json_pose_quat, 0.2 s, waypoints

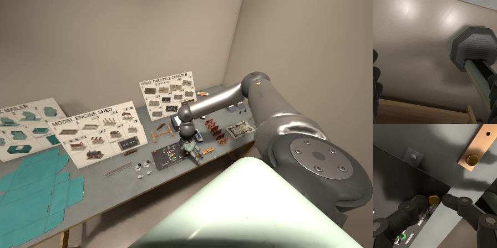R 415 -256 58, 0 -2 -100, -90 -43 1, 17, tips 0 -18 145, 23 88 140, 0 16 147, -23 90 139. L 318 484 384, 0 0 -100, 0 -100 0, 126, tips 0 76 145, 23 -74 147, 0 -74 147, -23 -74 147. Base. Head -34 49. Camera 118 -44 741, 54 -37 -75, -57 -82 0
{"right": {"position": [0.415, -0.256, 0.058], "rotation": [0.008, 0.845, -0.535, 0.002], "gripper": 0.017, "thumb": [0.000, -0.018, 0.145], "index": [0.023, 0.088, 0.140], "middle": [0.000, 0.016, 0.147], "ring": [-0.023, 0.090, 0.139]}, "left": {"position": [0.318, 0.484, 0.384], "rotation": [0.001, 1.000, 0.000, -0.001], "gripper": 0.126, "thumb": [0.000, 0.076, 0.145], "index": [0.023, -0.074, 0.147], "middle": [0.000, -0.074, 0.147], "ring": [-0.023, -0.074, 0.147]}, "base": [0.000, 0.000, 0.000], "head": [-0.602, 0.851]}

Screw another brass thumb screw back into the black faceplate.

{"right": {"position": [0.416, -0.256, 0.059], "rotation": [0.007, 0.996, -0.090, 0.000], "gripper": 0.016, "index": [0.023, 0.101, 0.131], "middle": [0.000, 0.016, 0.146], "ring": [-0.023, 0.101, 0.131]}}
